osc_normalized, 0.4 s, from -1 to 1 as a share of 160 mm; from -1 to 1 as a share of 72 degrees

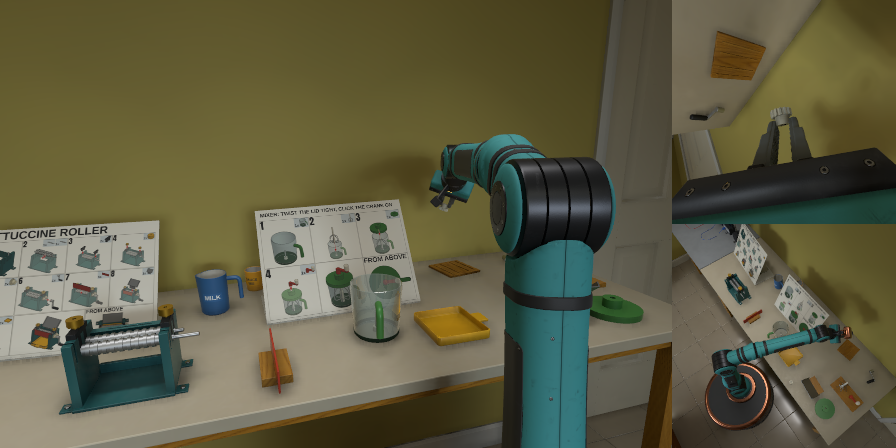R 702 -475 247, 64 -46 -61, 74 59 33, 16. Base. Camera -170 430 472, 84 -49 -23, -51 -86 -3

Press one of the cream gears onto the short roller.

[-0.065, 0.595, 0.063, 0.130, -0.047, -0.033, 1.00, 0.000, 0.000, 0.000]
